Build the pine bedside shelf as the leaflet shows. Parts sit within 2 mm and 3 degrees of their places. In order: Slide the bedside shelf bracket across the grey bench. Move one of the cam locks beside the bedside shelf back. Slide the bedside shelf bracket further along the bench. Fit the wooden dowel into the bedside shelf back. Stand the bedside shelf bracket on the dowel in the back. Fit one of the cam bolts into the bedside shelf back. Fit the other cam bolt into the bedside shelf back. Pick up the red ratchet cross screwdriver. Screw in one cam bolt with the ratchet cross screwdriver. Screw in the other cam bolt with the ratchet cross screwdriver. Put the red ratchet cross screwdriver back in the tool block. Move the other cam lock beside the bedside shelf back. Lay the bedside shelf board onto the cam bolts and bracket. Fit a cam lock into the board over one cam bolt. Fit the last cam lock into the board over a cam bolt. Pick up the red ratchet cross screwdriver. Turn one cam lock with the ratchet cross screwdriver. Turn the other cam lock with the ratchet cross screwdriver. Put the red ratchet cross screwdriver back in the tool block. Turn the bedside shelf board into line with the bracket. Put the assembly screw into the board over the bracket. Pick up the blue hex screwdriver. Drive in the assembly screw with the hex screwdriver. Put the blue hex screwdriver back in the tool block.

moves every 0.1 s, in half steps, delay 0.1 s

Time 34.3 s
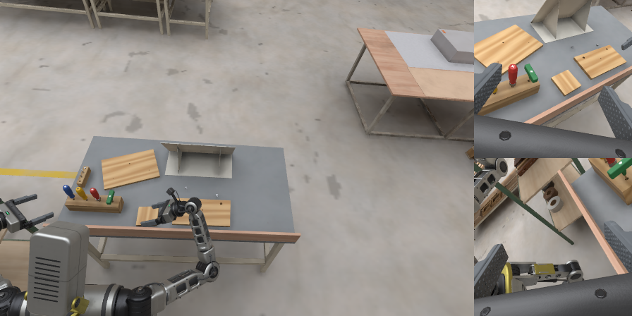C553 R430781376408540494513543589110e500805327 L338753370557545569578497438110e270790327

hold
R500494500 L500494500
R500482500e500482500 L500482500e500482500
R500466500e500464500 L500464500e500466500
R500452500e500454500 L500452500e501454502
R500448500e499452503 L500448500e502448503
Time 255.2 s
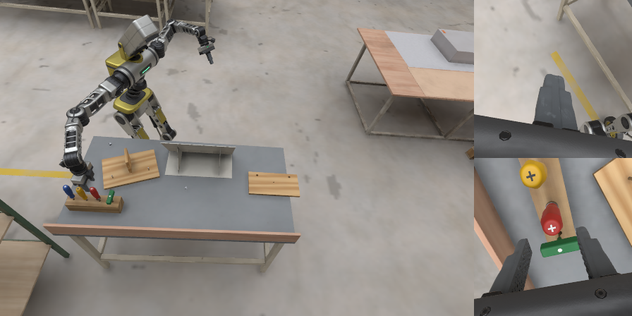C553 R348802423501600500505500600052e327755491 L484784672542582461431500427000e406757737

R561518545500498488500e473566510
R579536552501498483495
R593558551501498478500
R605570543499496472495
R612572541499496472500
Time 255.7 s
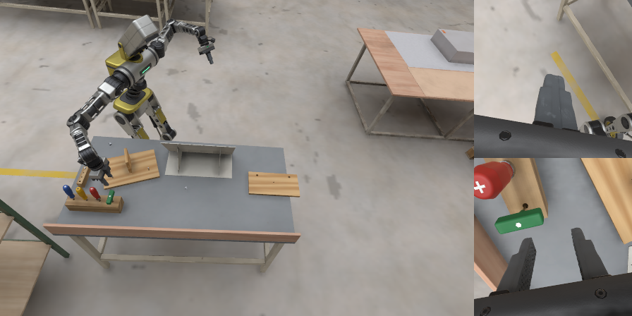C553 R368811435516599499503500600037e321770494 L484784672542582461432500427000e406757737

R616564536500496474496
R611550530501496478500
R599538523500498481500
R592534518500498481496
R596536518500498481500
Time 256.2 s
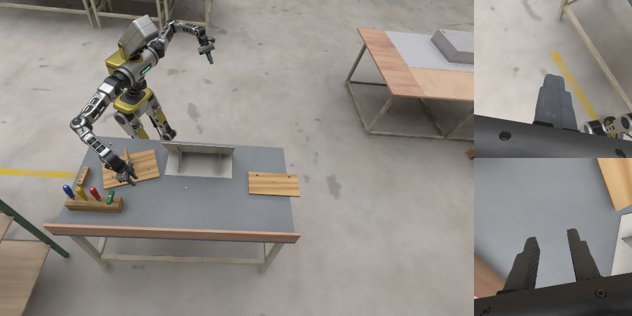C553 R397825444535594500500500600029e323773493 L484784672542582461432500427000e406757737

R606540519500498481500
R614542521499498484500
R621542524499500487497
R625542526499500491500
R623544527500500496500
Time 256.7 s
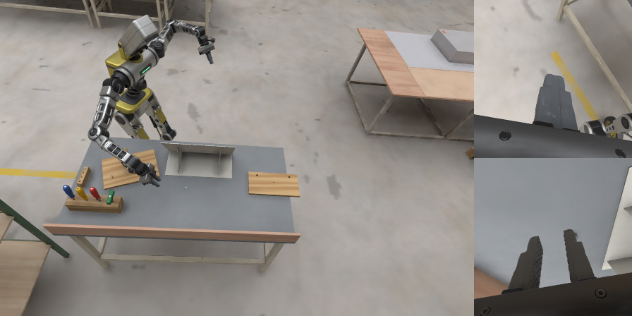C553 R427835450549587501498500600026e341789494 L484784672542582461432500427000e406757737

R613542526
R601540522499500498500
R579532517
R557522512
R530512507
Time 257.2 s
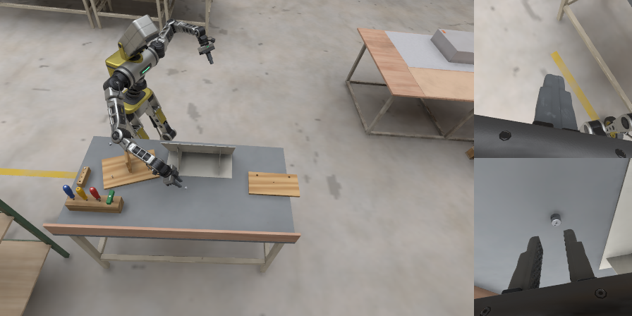C553 R454845457550587501498500600026e367796499 L484784672542582461432500427000e406757737

hold
hold
hold
hold
R503520501
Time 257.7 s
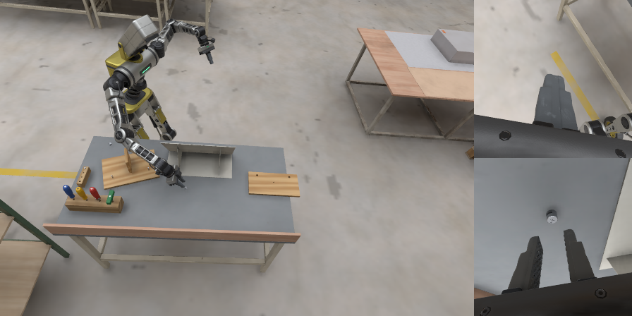C553 R456846458550587501498500600026e371796500 L484784672542582461431500427000e406757737

R506540501
R508546502
R509538499500502500500
R510530501
R509522499
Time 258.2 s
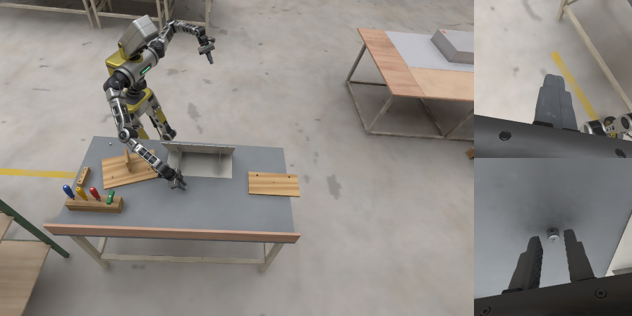C553 R458855458550587501499500600026e375797503 L484784672542582461432500427000e406757737

R507512500
hold
hold
R500500500500500500474
hold
